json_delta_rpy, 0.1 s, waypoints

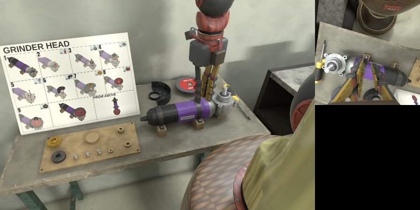R 399 -67 948, 1 -2 -100, -16 99 -2, 20. Camera -31 256 1345, 71 -29 -64, -39 -92 -2

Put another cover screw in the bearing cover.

{"arm": {"position": {"x": 2.9, "y": 101.5, "z": -9.3}, "rotation": {"roll": 0.9, "pitch": -0.2, "yaw": 14.1}}}
